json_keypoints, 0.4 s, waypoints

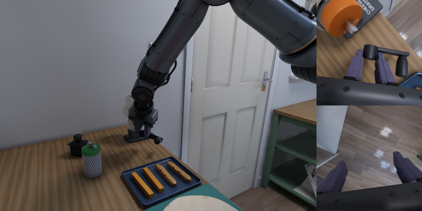R 318 38 322, -3 16 -99, 83 -55 -11, 94. L 305 681 79, 42 1 -91, -45 -87 -22, 27. Base. Camera -435 717 420, 95 -12 -30, -12 -99 1
{"right": {"points": [321.8, 18.6, 440.0, 271.2, 69.5, 328.2, 365.6, 6.9, 315.2]}, "left": {"points": [254.5, 680.2, 188.1, 294.5, 661.1, 74.2, 315.5, 701.7, 84.3]}, "base": [0.0, 0.0, 0.000]}

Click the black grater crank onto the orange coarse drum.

{"right": {"points": [321.8, 18.5, 440.1, 271.3, 69.4, 328.2, 365.7, 6.8, 315.3]}, "left": {"points": [251.2, 632.3, 198.8, 304.8, 662.1, 95.2, 306.0, 680.8, 103.2]}, "base": [-0.2, 0.1, 0.000]}
